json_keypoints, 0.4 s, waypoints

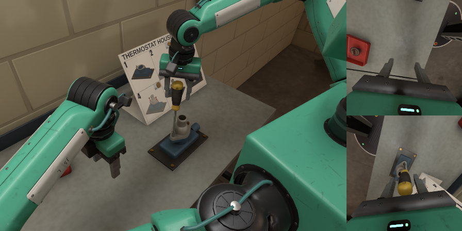R 466 61 271, 1 0 -100, 67 75 0, 52. L 377 338 221, 1 0 -100, -97 -25 -1, 60. Base. Camera -11 444 738, 58 -46 -67, -57 -82 6
{"right": {"points": [465.8, 61.1, 390.8, 442.4, 34.2, 270.7, 490.4, 87.8, 271.0]}, "left": {"points": [375.3, 338.3, 341.0, 337.7, 328.0, 220.6, 415.5, 348.0, 221.4]}, "base": [0.0, 0.0, 0.000]}

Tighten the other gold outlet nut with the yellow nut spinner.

{"right": {"points": [465.5, 61.7, 390.1, 472.6, 25.6, 270.3, 459.8, 96.4, 269.8]}, "left": {"points": [374.9, 338.6, 340.9, 337.4, 328.3, 220.5, 415.1, 348.3, 221.3]}}
